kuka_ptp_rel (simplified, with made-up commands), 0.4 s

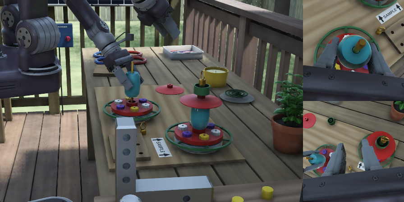R joints 57 -5 27 97 -129 -58 -100, 389 -426 347, 67 19 -72, 27 -96 0, 34. L joints -52 -4 83 58 93 5 82, 364 -230 138, 36 -59 -72, -86 -52 -1, 57. Torso joints 643. Camera -167 -1448 557, 42 84 -34, 90 -43 2

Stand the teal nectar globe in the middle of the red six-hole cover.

R: PTP_REL {A1 -0.04, A2 -0.06, A3 0.00, A4 0.05, A5 0.00, A6 0.03, A7 0.02}
L: PTP_REL {A1 0.25, A2 0.83, A3 4.43, A4 -5.09, A5 0.93, A6 0.58, A7 -0.77}
L: GRIP(68.6)
